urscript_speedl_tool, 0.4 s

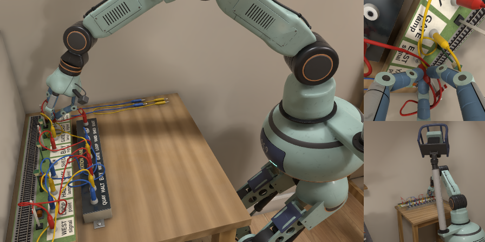R -370 529 836, -44 89 -6, -85 -44 -29, 6, tips 0 -10 145, 12 6 145, -9 4 145. Base. Camera 612, 0 55 83, 100 0 0

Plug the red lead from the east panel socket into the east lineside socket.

speedl(in_tool([-0.003, 0.000, 0.009, 0.00, 0.00, 0.00]), a=5)
rq_move(255)
set_thumb([0.000, 0.000, 0.000])
set_index([0.000, 0.000, 0.000])
set_middle([0.000, 0.000, 0.000])
set_base([0.000, 0.000, 0.000])
